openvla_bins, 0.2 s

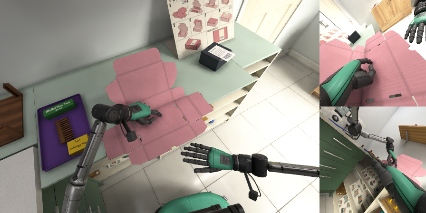R 158 243 624, -60 34 72, -78 -45 -43, 29, tips 55 104 75, 26 141 100, 4 154 102, -18 145 97, -40 123 85. L -59 70 631, 7 52 85, -76 58 -29, 0, tips 33 -78 94, 29 -116 119, 6 -40 64, -10 -37 59, -22 -38 54. Base. Camera 1464, -3 -56 -83

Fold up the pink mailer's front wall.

128 128 128 128 128 128 78 128 128 128 128 128 128 128 128 128 128 128 128 128 128 128 128 128 128 128 128 128 0 128 128 128 127 130 129 128 128 128 128 128 128 128 128 128 128 128 128
